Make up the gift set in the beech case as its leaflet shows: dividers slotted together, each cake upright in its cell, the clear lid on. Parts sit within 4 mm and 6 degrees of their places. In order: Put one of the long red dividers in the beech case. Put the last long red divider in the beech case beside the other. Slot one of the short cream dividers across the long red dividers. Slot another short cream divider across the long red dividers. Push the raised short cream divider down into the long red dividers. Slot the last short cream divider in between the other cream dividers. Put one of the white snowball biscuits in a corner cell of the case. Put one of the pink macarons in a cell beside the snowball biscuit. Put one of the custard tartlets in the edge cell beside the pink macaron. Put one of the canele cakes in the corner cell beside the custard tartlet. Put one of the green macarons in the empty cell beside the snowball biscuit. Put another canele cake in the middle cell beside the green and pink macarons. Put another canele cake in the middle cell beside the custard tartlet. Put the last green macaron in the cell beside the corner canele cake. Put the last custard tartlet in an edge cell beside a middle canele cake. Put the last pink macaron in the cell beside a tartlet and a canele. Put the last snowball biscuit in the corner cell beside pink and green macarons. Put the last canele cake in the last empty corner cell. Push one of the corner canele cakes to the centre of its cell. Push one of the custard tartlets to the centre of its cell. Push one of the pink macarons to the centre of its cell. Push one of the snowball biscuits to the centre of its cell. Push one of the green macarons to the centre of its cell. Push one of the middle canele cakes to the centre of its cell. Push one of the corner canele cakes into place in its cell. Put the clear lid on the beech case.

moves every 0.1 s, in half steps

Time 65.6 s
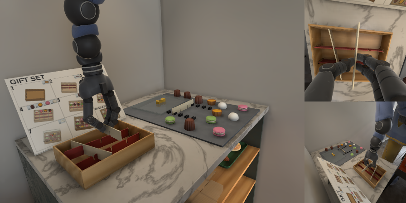C518 R457567398505600504568494573000t500490676i515509678m485508678e508383392

R547500546502500499500
R537498535
R524498522
R512498510
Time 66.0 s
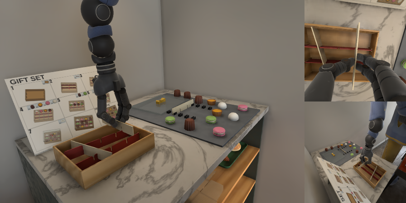C518 R465567405505600504567493573000t500490676i515509678m485508678e512382393

R506498504
hold
hold
R511500490
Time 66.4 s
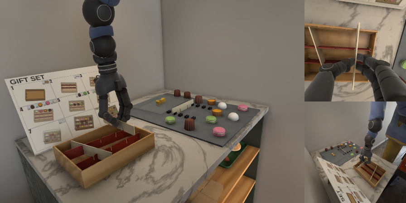C518 R465567406506600504568493573000t500490676i515509678m485508678e512382393

R517504485e497506504
R513508487e495512507
R508510494e493516512
R504514498498498501500e490520516
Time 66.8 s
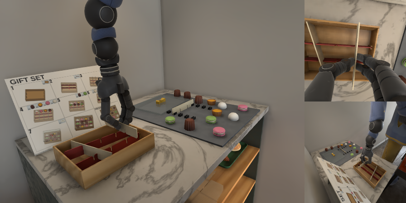C518 R467569404506600504568493573000t500490676i515509678m485508678e512383394

R502516499
R502520499
R504522498
R504520498
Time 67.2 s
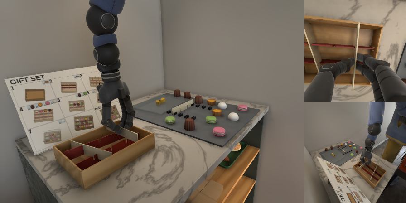C518 R467574404505600504567494574000t500490676i515509678m485508678e510387396

R503516496
R503508496
hold
R502498499
hold
